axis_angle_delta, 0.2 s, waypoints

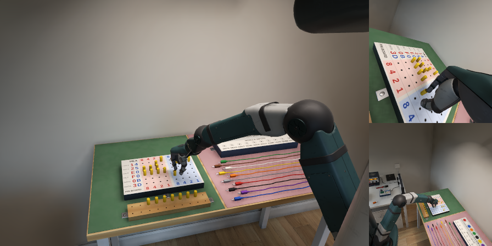R 549 387 67, 3 3 -100, 80 60 4, 10, tips 15 29 125, 15 63 125, 6 44 74. Camera -274 411 692, 89 -5 -45, -4 -100 3

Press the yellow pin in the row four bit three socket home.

position: -0.3 -0.3 -2.0; rotation: -0.59 0.80 0.10 2.5; gripper: 1.1; thumb: 0.0 0.0 0.0; index: 0.0 0.2 0.2; middle: 0.0 0.0 0.0
